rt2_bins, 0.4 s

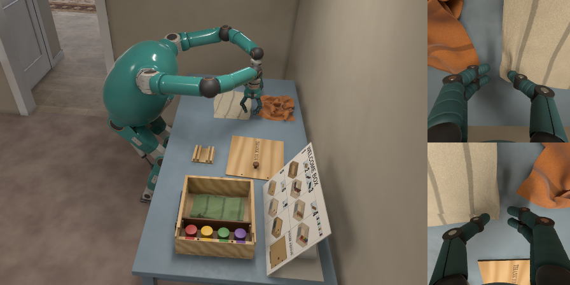R 599 -107 45, 1 0 -100, 100 1 1, 30, tips 0 -24 146, 12 23 147, -12 23 147. L 600 117 41, 1 0 -100, -100 -2 -1, 30, tips 0 24 146, 12 -23 147, -12 -23 147. Base. Camera 581 -1683 1090, -9 77 -63, 99 14 4

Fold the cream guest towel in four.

0 116 128 140 127 130 162 189 128 127 128 128 129 128 128 128 128 116 132 138 128 130 164 201 128 126 128 128 129 128 128 129 128 128 128 128
